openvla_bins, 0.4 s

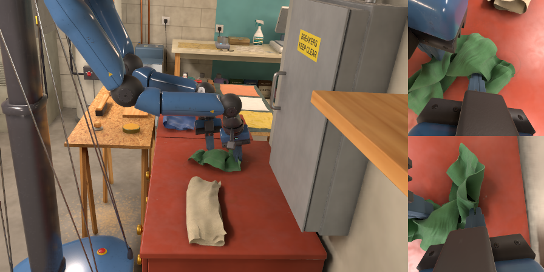R 121 74 1297, 17 76 62, 98 -16 -8, 2. L 25 63 1330, 10 99 -6, -99 10 -8, 0. Base. Camera 1530, 6 -91 -40

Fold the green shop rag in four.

128 128 128 128 128 128 0 128 132 130 128 128 128 1 128 128 128
